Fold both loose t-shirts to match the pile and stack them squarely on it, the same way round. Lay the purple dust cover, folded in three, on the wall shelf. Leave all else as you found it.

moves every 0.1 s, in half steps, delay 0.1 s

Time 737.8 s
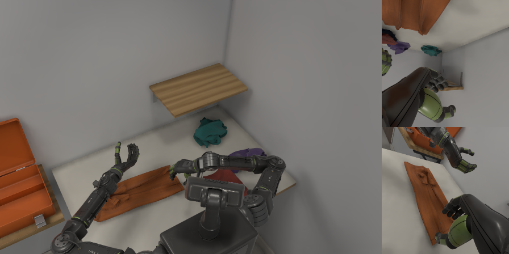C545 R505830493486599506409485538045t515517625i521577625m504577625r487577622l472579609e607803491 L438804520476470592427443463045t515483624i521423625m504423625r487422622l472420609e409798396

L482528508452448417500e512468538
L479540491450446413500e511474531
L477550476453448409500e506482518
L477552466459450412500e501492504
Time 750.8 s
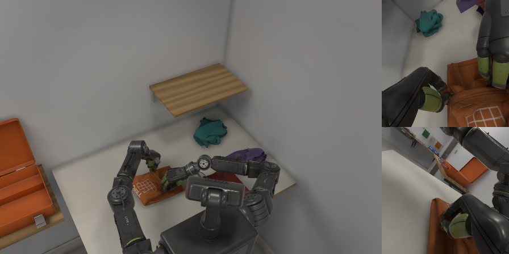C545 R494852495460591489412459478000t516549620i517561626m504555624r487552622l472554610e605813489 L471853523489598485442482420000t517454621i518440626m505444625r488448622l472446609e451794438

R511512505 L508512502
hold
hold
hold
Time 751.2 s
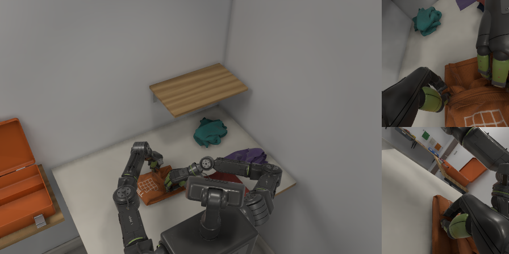C545 R495854496460591489412459478000t516549620i517561626m504555624r487552622l472554610e606814488 L472854524489598485443481420000t517454621i518440626m505444625r488448622l472446609e454794439

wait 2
R497498495 L499496496
hold
L497498495
hold
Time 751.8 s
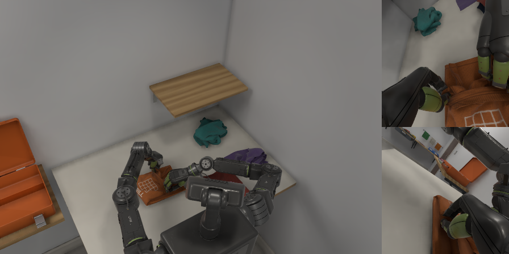C545 R495854496460591489412459478000t516549620i517561626m504555624r487552622l472554610e606814488 L472854524489598485443481420000t517454621i518440626m505444625r488448622l472446609e453794439

hold
hold
R499484496500500502500 L501482496502498499500
R501470496e505484505 L501468496503498497500
R503462497501500502500 L499458496508496494500
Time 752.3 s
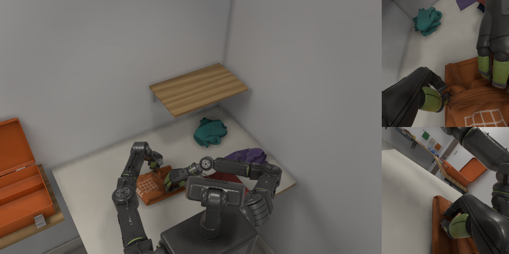C545 R495853496460591489412458478000t516549620i517561626m504555624r487552622l472554610e606813488 L472853524490598485443482420000t517454621i518440626m505444625r488448622l472446609e452794438

R505462497 L505460495508496494500
R509474498 L512472501508494494500
R516490502 L523488507507494496500e503496503
R523502505 L530500511505494497500e518496510
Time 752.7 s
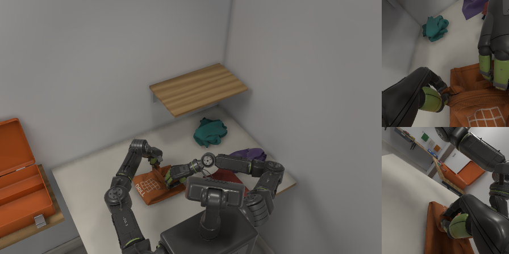C545 R496846496459591490412458477000t516549620i517561626m504555624r487552622l472554610e609809488 L474846524495599491446489417000t517454621i518440626m505444625r488448622l472446609e447792436

R525508506 L534508514502494499500
R521522505 L526520510500494498500
R514530501 L517532506500494500500
R506532499 L509532504
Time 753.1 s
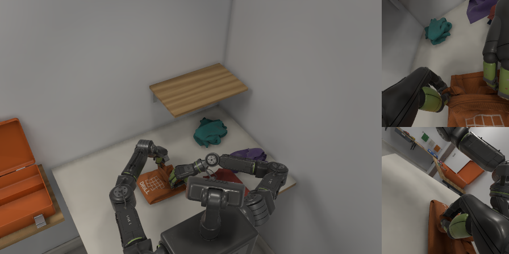C545 R502849498459590489412457477000t516549620i517561626m504555624r487552622l472554610e612810486 L480849528496600492449491414000t517454621i518440626m505444625r488448622l472446609e453793439

R502526499 L506526499502498500500
R500516498 L501514496
R501504496
hold
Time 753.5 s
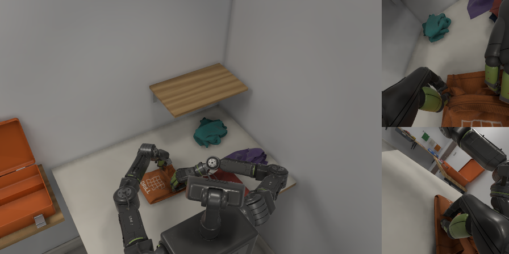C545 R502854498459590489412457477000t516549620i517561626m504555624r487552622l472554610e612812485 L481854528496600492451491413000t517454621i518440626m505444625r488448622l472446609e454795439

hold
hold
hold
R499498498
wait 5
R500498498 L502498499t502476487
R502498499t502513493i503483493m501498498r500503500l500503500 Lt501484492i502517494m500504498r500497500l500497501
Rt500494501i503495498m501506501r500510500l500508500 L504498499t499503500i502504498m500495500r500489500l499491501
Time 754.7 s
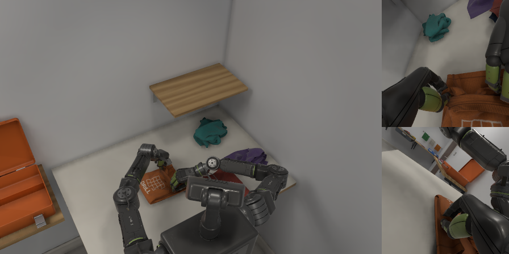C545 R502854498459590490412457477000t516549620i517561626m504555624r487552622l472554610e612812485 L482854528496600493451491413000t517454621i518440626m505444625r488448622l472446609e454795439

R502496500t499479504i503505499m500512501r500515500l499513500 Lt498518503i502494500m500489501r500483501l500488500
R502496500t498476504i502507499m500513501l501510500 L502496499t497522503i501491499m500488500r500487500l501487499
R504496499t499478503i502510500m500510501r500508500l501508500 L502496499t497522503i501490500m500490501r500492500
Rt500491501i501505501m500504501l501506500 Lt499510501i501495500m500496500l500494500
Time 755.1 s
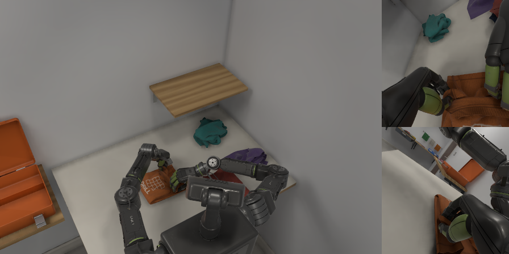C545 R503854498459590489412457477017t515533624i520564625m504565625r487566622l472565610e612812485 L482854529496600493451491413017t516467623i520436625m504435625r487434622l472435609e455795439

R506496501t500495500i500504500m500504500r500505500l500508500 L506496499500498500500t500505500i500496500m500496500r500496500l500494500
R519496508500500498500t500491500i500510500m500510500r500511500l500513500 L519494505503496497500t501509500i500490500m500490500r500489500l500488500
R533492516501500494500m500510500 L533490510507494496500i500490500l500489500
R533478516503500488500 L531476507510492494500t500507500
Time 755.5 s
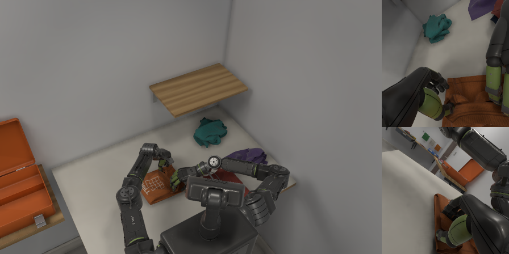C545 R506854500460591490412458477040t515519624i521575625m504575625r487575622l473577610e615810484 L485854530497600494452493412041t515481624i521425625m504425625r487425622l472423609e457795440

R519460508506500485500 L520460501512494494500
R492442492506498481500 L496442489507502496500
R470434479505500477500e468464534 L476434478502510499500e460466489
R455454473505502479500 L461454474500516500500
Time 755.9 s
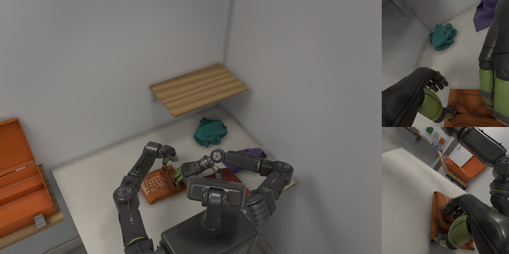C545 R509845501471595493408470476050t515515624i521579625m504579625r487579622l473581610e612803489 L488845530501600500453500412050t515485624i521421625m504421625r487420622l472418609e450791438

R448482469504502484500 L453482471500520500500
R438496465503502486500 L444498468500522500500
R427498462505502487500 L434500464500524500500
R421498461505502487500 L430500463500524500500
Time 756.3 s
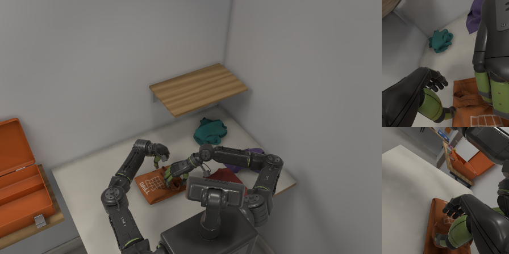C545 R499841495482598495405482476050t515515624i521579625m504579625r487579622l473581610e603803494 L479841525500600500442500418050t515486624i521421625m504421625r487420622l472418609e443791434

R423500462503502486500 L429502463500522500500
R428500465503502488500 L432502466500522500500
R435504469505502489500e419496512 L439506470500522500500
R449520474504502491500e429496506 L453520475500518500500
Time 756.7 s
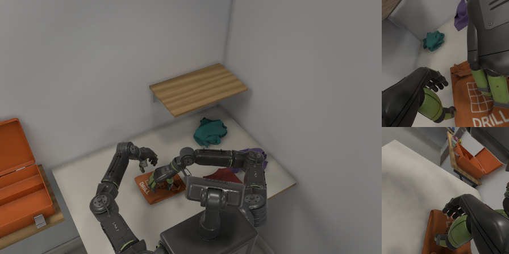C545 R481842487494600498403493478050t515515624i521579625m504579625r487579622l473581610e579803499 L462842517500600500427500431050t515486624i521421625m504421625r487420622l472418609e433794428

R460536478502502492500e445508499 L462536479500514500500
R473542483501500494500 L473542485500508500500
R482536488 L484536490500506500500
R493522494 L494522492
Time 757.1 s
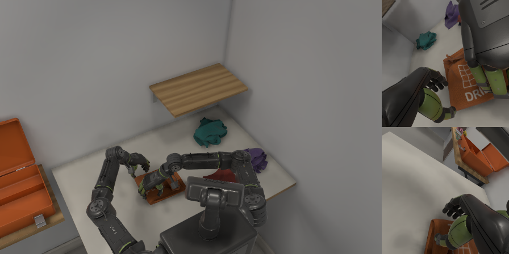C545 R473850484500600500402500478050t515515624i521579625m504579625r487579622l473581610e570806499 L454850514501600500421501438050t515486624i521421625m504421625r487420622l472418609e433799426

R499506498
hold
hold
R500502500 L500504498
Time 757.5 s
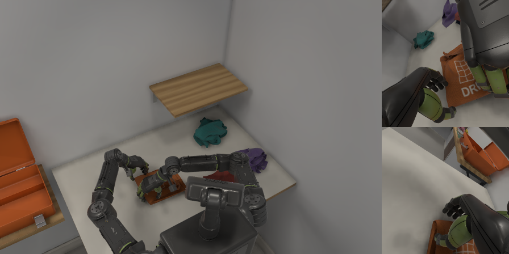C545 R472852483500600500402500478050t515515624i521579625m504579625r487579622l473581610e570806498 L454852513501600500421501439050t515486624i521421625m504421625r487420622l472418609e433799426

R501510504 L502510500
R502518509 L504518501500500502500
R501520513 L504520499
R500518510 L502518499
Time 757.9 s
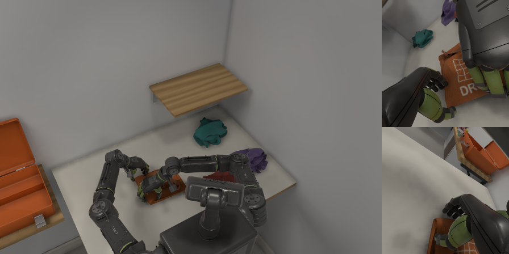C545 R472855485499600500402499478050t515515624i521579625m504579625r487579622l473581610e570807498 L454855514500600500421500439050t515486624i521421625m504421625r487420622l472418609e434800427

R499512506500500498500 L500512498
R500506500 L500506498
hold
hold
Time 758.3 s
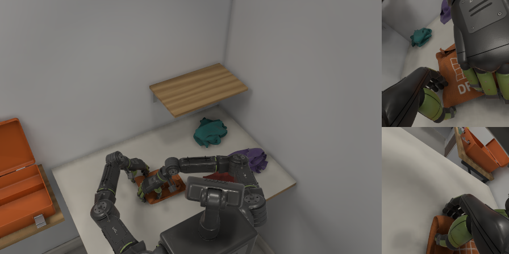C545 R472857486500600500402500478050t515515624i521579625m504579625r487579622l473581610e570809498 L454857514500600500421500439050t515486624i521421625m504421625r487420622l472418609e435802427

hold
Rt500499500
hold
R502500500
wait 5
Li499499501
R500500498
R500502498 L500500498
R500504498 L500502498i500499500
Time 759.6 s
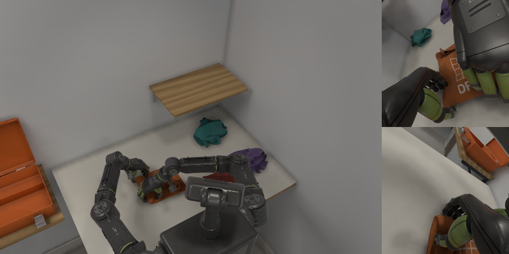C545 R472857486500600500402500478050t515515624i521579625m504579625r487579622l473581610e570809498 L454857514500600500421500439050t515486624i520421626m504421625r487420622l472418609e435802427

L500504498
R500504498 L500504498
hold
Rt500499501 L500504498
R500506498t500499501
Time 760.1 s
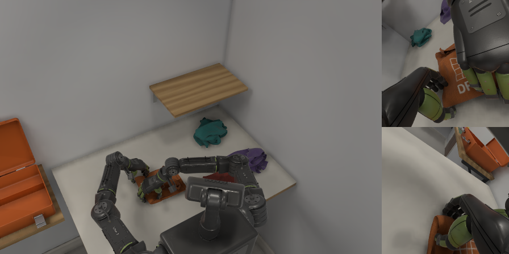C545 R472857486501600500402501478050t515514625i521579625m504579625r487579622l473581610e570809498 L455858514500600500421500439050t515486624i521421626m504421625r487420622l472418609e435802428

R502506499t500503500i500499500m500499500r500494500l500495500 L500504498t500497500i500501500m500501500r500506500l500507500
R506506499t501512499i499494500m500497500 L502506499t501491499i500505499m500502499
R508506500t502522496i499489499m500494499 L504506501t500499500i500502500m500502500
R506504499t503533491i499483497m500490498r500497499l500497500 L504504501t501490499i500506500m500503500r500504500l500503500
R506504499t503532489i500483496m500489497r500495499l500495500 L502504500t501479495i500512498m500507499
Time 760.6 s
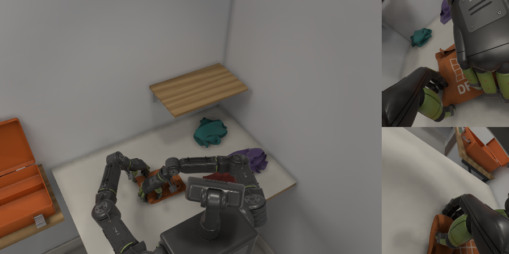C545 R473858487501600500402501478032t516527623i521571625m504575625r487574622l473576610e571809498 L455858514500600500421500439043t515481624i520425625m504423625r487426622l472425609e436802428

R504504499t502519494m500491499r500493500l500493500 L502504500t503466489i500518496m500510498r500503500l500502500
R504500499t500505499i500493499m500493499r500492500l500492500 L504504499t502470489i500518495m500511497r500504500l500504500
R506500499t500499502i500496500m500496501r500493500l500493500 L504504499t501483494i500513497m500509499r500506500l500506500
R507504497t500499502i500495500m500496500r500494500l500495500 L504504499i500512497m500506499r500506500l500507500
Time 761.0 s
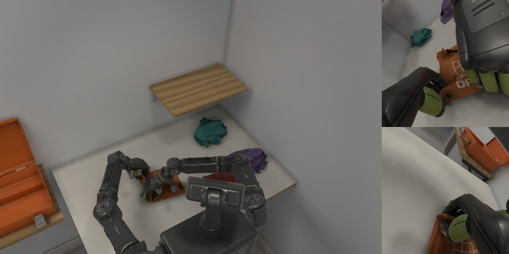C545 R474858487500600500402500478006t516543619i521563624m504566624r487567622l473569610e572809498 L456858515500600500421500439006t517456618i521436623m504434623r487430622l472428609e437802429

R507504497t500497502i500496500r500495500l500496500 L504504501t500493498i500511498m500504500r500506500l500506500
R508504500t500501500i500495499m500496499r501495500l500496500 L504504501t500491497i499512498m500504500r500505500l501505500
R508506500t500500501m500497500 L504504501t500492498i499510498r500504500l501504500
R508506500t501507498i500492498m500495499 L504506501t501486494i499513496m500505499r500503500l500503500
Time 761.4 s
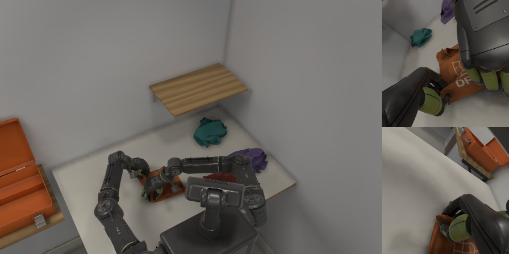C545 R475858487500600500402500478007t516542620i521562624m504564624r487563622l472563610e573809498 L457858516500600500421500439005t517458620i521439624m504438623r487438622l472436609e439802430

R510506500t501511496i499490497m500494499r500497499 L504506501t501486494r500503500l500503500
R511506498t502518491i499485495m501492497r500496499l500498499 L506504501t502481491i500515495m500506498r500503500l500503500
R511506498t503520490i499484494m501491497 L505504503t502480491i500516495
R509506498i500483494 L505506503t502479490m500506498
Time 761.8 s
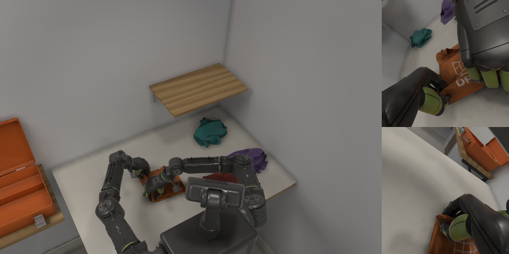C545 R476858488500600501402500478004t516543620i520562624m504563625r487562622l472562610e574809498 L458858516500600500421500439003t517458620i521439624m504440623r487441622l472439609e439802430

R509504498m500491497r500496500l500499500 L504504501i499517494m500507498r500502500l500501500
R511506498t503520490l500498500 L504504501t501478489i498518493l500502500
R511506498t502521490i499482494m500490497 L504506501m500508497r500502500
R509506498r501496499 L504504501t502477489l500502500
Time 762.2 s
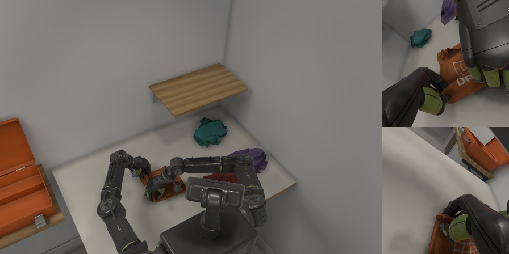C545 R478858488499600501402500478004t517543620i522561625m504562625r487560623l472560609e576809498 L459858517500600500421500439002t517457621i521440625m504441624r487443622l472441609e441802431

Rt502522489i498482493m501490496r501493497l501498500 Lt502477489i500519493r500501500
Ri498481493m501489496
Rt503523489l501498500 Lm501508497r500501500l500501500
Lt502476488i498520492r500502500
Ll500501500
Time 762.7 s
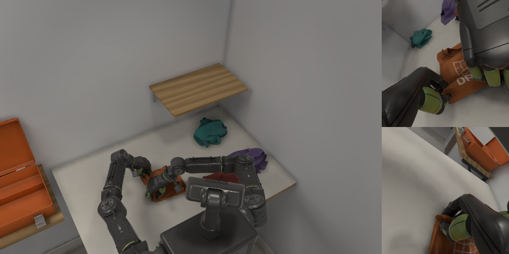C545 R478858488499600501402500478003t517543621i522561626m505561626r487558621l473558609e576809498 L459858517500600500421500439002t518457621i522440625m504441625r487445622l472443609e441802431

Rt502524488m500489495l500498500 Lm501509496l500501500
Ri498480492
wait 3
Li499521492
R505502497 L500500500
R506490499499502496500 L502486500502498500500
R508470502499502494500 L506468501503498497500t501475487r500501500l500501500
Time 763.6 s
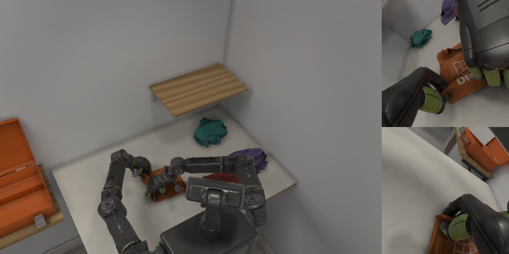C545 R478858488500600500402500478003t516543621i521561626m504561625r487558621l472557609e576808498 L460857517500600500421500439002t519457621i524440626m505441625r487446622l472444609e440801431

R510446502502500492500 L508446502505498495500m500509496
R514430503502498490500 L512430503508496494500
R519426508503494488500 L514424503508492492500
R524426512503490488500 L515426506508488492500
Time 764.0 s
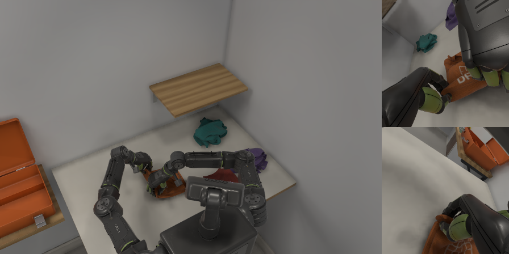C545 R481848489505600501403506478003t516543621i521561626m504561625r487557621l472557609e575803499 L462848519503600503422504438001t519457621i524440626m504441625r487447622l472445609e437799430

R529428517503488488500 L519426506511486490500m500510496e478476491
R532432520503488486500t503525487 L521430507511486490500
R532436520505488487500m500489496 L518434504509486490500i496521491
R529442517505486487500 L514440501509484490500t501475487
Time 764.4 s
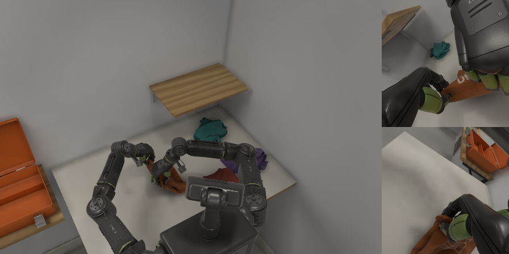C545 R487833493514599504406514470003t517542621i521561626m504561625r487557621l472556609e576794501 L466833521509599510429514431001t519457621i524440626m504442625r487447622l472445609e432794427

R524446514505482489500 L507446497510480492500
R520450511507478489500i499480492l500499500 L504450493510476494500i496522491r500501500
R518454510507476489500 L500454490509474496500l500501500
R516456512507476489500t502526487 L501456488509474496500
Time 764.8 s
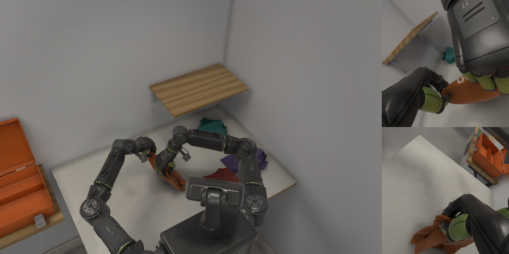C545 R493821497521597510412523459003t517542622i521560625m503560625r487556621l472556609e574787502 L468821521513597519441523423001t518456621i522439626m504442625r487447622l472445609e427791423

R514458511509474490500e482466500 L501458486509474496500t503475487e474472478
R512460511509474490500 L500460484509472496500
R512462511509474490500m501489495 L498460481509472496500
R509466512509474490500t502527486i499479492 L499464479509472496500
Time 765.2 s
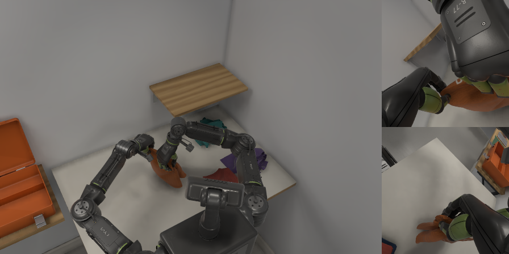C545 R496812500525595520424532444003t518542622i521560626m503559625r487556621l472555609e571780502 L468812519510595528458530414001t515456621i517439626m504442625r488448622l472446609e421785418

R507468512509474490500 L495468478510472494500
R507470512509474490500l500499500 L493470476510472494500
R506474512509474490500 L490474473507472496500
R502478511506476491500 L488478473507474496500
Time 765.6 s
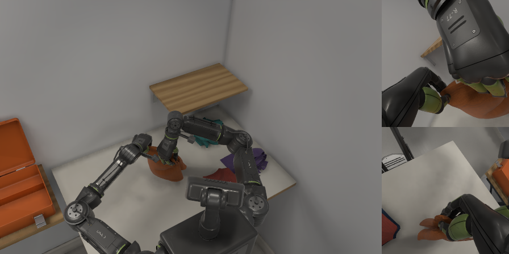C545 R498805504527591532441542431003t519542622i523560626m503559625r487556621l472555609e566775502 L466805515506593537480538410001t515456621i517439626m504442625r488448622l472446609e416783412

R500484508506480493500e482480496 L489484477507478497500e489498485
R501490504505486495500e493478496 L491490484505486497500e492496490
L496494491502494499500
R500496498500498498500 L499496496
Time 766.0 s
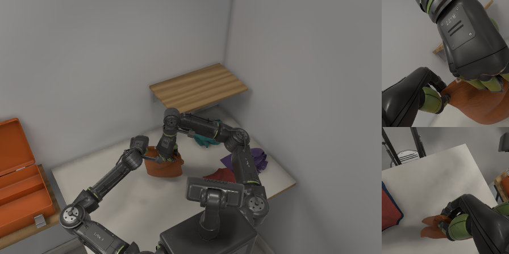C545 R498802506526588539452547426003t519541622i524560626m503559625r487555620l472554609e564771501 L464802511503591542494542410001t515456621i517439626m504442625r488448622l472446609e414782409

hold
hold
hold
hold
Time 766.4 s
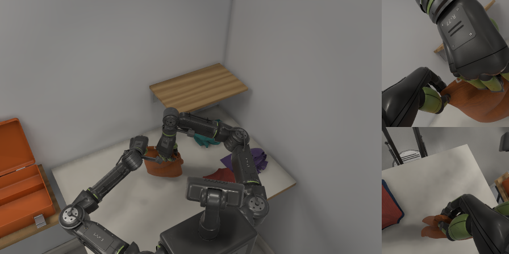C545 R498802506526588539453547425003t519541622i524560626m503559625r487555620l472554609e563771501 L464802511502591542494542409001t515456621i517439626m504442625r488448622l472446609e414782409

hold
hold
R502498499
hold
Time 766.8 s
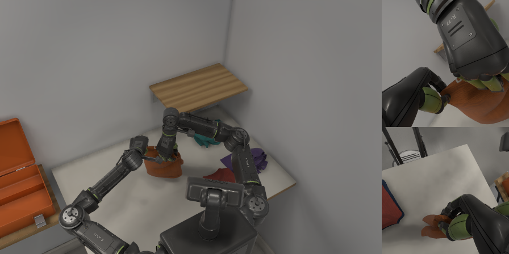C545 R498802506526588539453547426003t519541622i524560626m503559625r487555620l472554609e563771501 L464802511502591542494542409001t515456621i517439626m504442625r488448622l472446609e414782409

hold
hold
hold
hold
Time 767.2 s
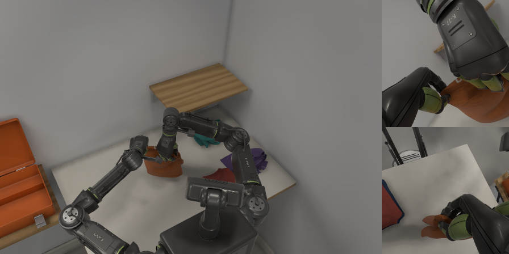C545 R498802506526588539453547426003t519541622i524560626m503559625r487555620l472554609e563771501 L464802511502591542494542409001t515456621i517439626m504442625r488448622l472446609e414782409

hold
hold
B499499499
B494493493
R503498497 B486482483
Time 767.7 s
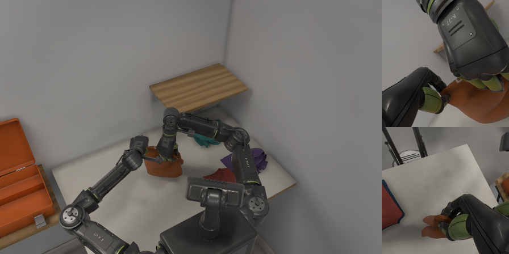C545 R499802506527588539453547426003t519541622i524560626m503559625r487555620l472554609e564771501 L464802511503591542494542409001t515456621i517439626m504442625r488448622l472446609e414782409

B477470471
B469461463
B464455457
B463454456
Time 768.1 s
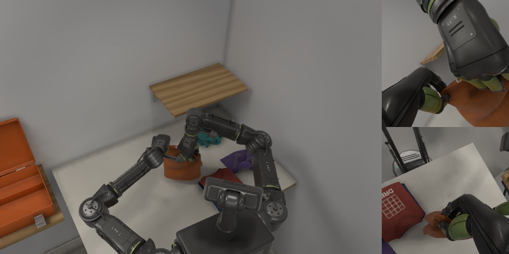C545 R534802506531588536445547431003t519541622i524560626m503559625r487555620l472554609e598771494 L500802515507591541484542411001t515456621i517439626m504442625r488448622l472446609e439782420

B465458459
L488500499500498500500 B470464465
B478473473
B488484484
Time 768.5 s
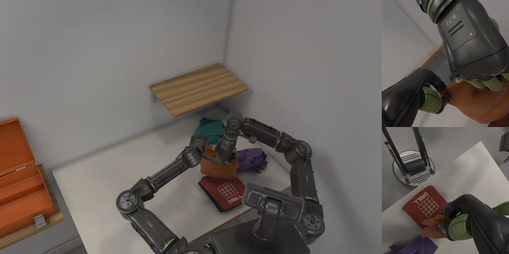C545 R565802502534588533438547437003t519541622i524560626m503559625r487555620l472554609e624771485 L533801514510591541475542413001t516456621i517439626m504442625r488448622l472446609e459782425

L492502500500500498500
hold
hold
hold
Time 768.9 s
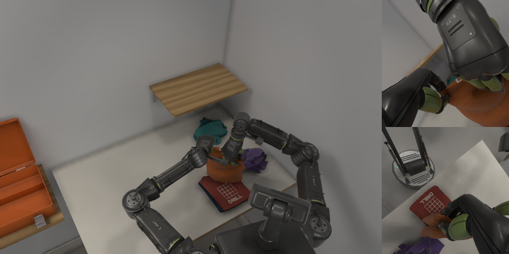C545 R568802502535588532437547438003t519541622i524560626m503559625r487555620l472554609e631771482 L536802515512591540474542413001t516456621i517439626m504442625r488448622l472446609e465783427

hold
hold
hold
hold
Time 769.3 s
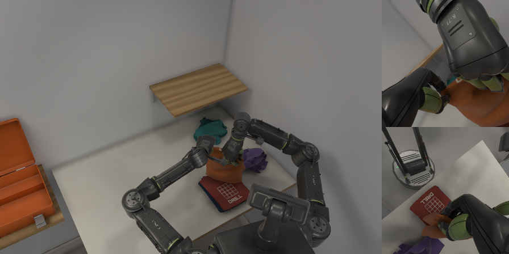C545 R570802502534588532437547438003t519541622i524560626m503559625r487555620l472554609e632771482 L537802514511591541474542413001t516456621i517439626m504442625r488448622l472446609e465782427

hold
hold
hold
hold
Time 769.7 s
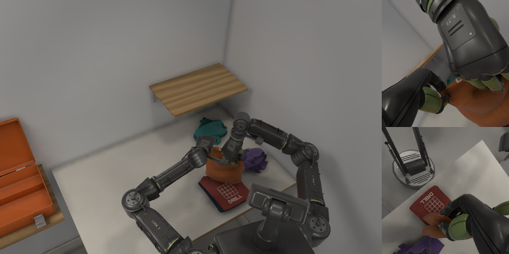C545 R569802502535588532437547438003t519541622i524560626m503559625r487555620l472554609e632771482 L537802514512591541474542413001t516456621i517439626m504442625r488448622l472446609e465782427

hold
hold
hold
hold
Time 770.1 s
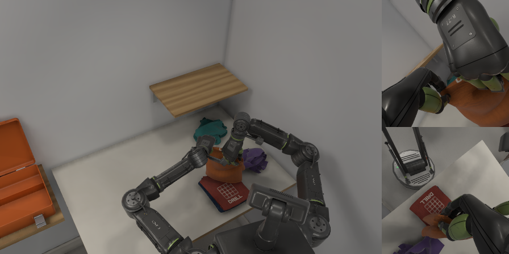C545 R569802502535588532437547438003t519541622i524560626m503559625r487555620l472554609e632771482 L537802514512591541474542413001t516456621i517439626m504442625r488448622l472446609e465782427

hold
hold
hold
hold
hold
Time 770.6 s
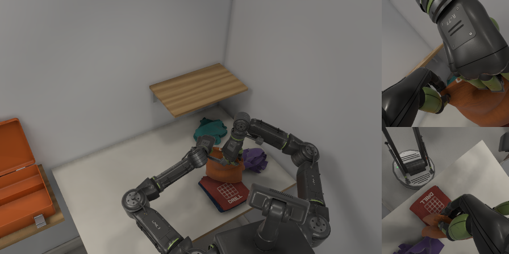C545 R569802502535588532437547438003t519541622i524560626m503559625r487555620l472554609e632771482 L537802514512591541474542413001t516456621i517439626m504442625r488448622l472446609e465782427

hold
R500498502500494500500 L501498496500494500500
R500498508502486500500e496490499 L501498494500486500500
R498500516502478499500e495480497 L502500490502478500500
R499500522502472499500 L503502488502472500500
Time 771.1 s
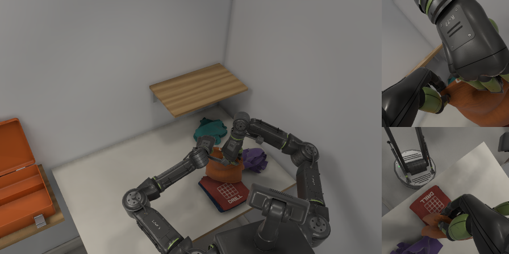C545 R569802504532588535442548434003t519541622i524560626m503559625r487555620l472554609e631769482 L537802514509591541480542412001t515456621i517439626m504442625r488448622l472446609e467783428

R499502522502470499500 L503502488502470500500
R498502524502468500500 L502502490502470500500
R497500524502468500500t500528486 L502500490502470500500
R497500524502470499500 L503500488502470499500
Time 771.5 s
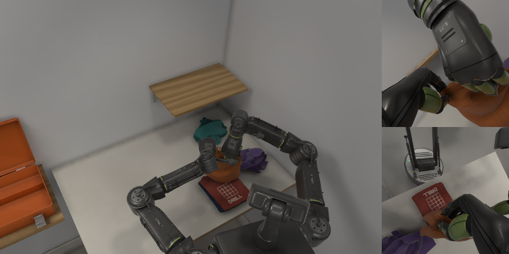C545 R568803510523587543458549423003t520541622i524560626m503559625r487555620l472554609e628769482 L537803512499590544500544410001t515456621i517439626m504442625r488448622l472446609e472783432

R499500522504470499500e488490499 L503500488502470499500
R499502522504468499500i496479491m502489495l500499500e490482498 L502502490502470500500
R498500524502468499500t500528485e488486497 L502502490501470502500
R498500524502470499500 L502502490502470500500
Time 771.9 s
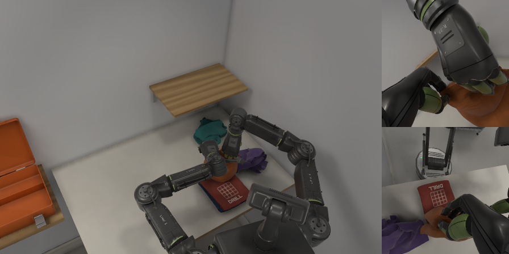C545 R568804516513586549477551417002t519542622i521560626m504558625r488555620l472554609e626766482 L537803510489589544520545413001t515456621i517439626m504441625r488448622l472446609e478783437

R498500524502470500500 L502502490502470500500
R497502524502470500500i500478491 L502502490502470500500e538494521
R498500524502468499500 L502500490502470500500e538494521
R499500522504470499500 L500500490502470500500e539498519
